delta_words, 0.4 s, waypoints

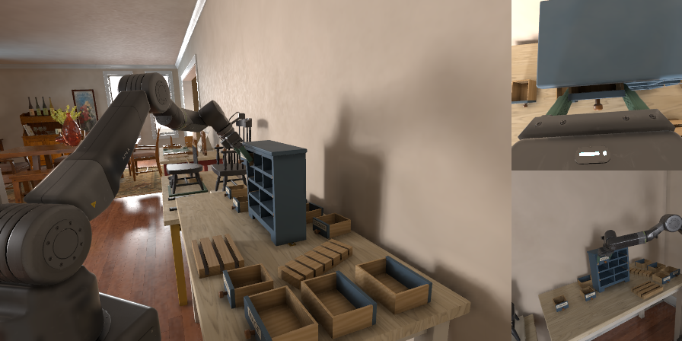R -50 191 1133, 53 83 18, 33 0 -95, 88. Base. Camera 1252, -1 21 98, 100 4 0

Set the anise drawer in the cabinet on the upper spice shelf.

R right 0 tipaway 0 open 14 B500500500
